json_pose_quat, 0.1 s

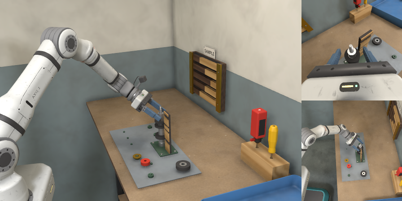R 585 427 979, 74 -31 -59, -39 -92 0, 70. Base. Camera 424 -828 1520, 9 93 -35, 99 -12 -5
{"arm": {"position": [0.585, 0.427, 0.979], "rotation": [0.090, 0.875, -0.176, 0.443], "gripper": 0.070}, "base": [0.000, 0.000, 0.000]}

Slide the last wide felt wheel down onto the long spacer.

{"arm": {"position": [0.575, 0.431, 0.982], "rotation": [0.090, 0.874, -0.176, 0.443]}}
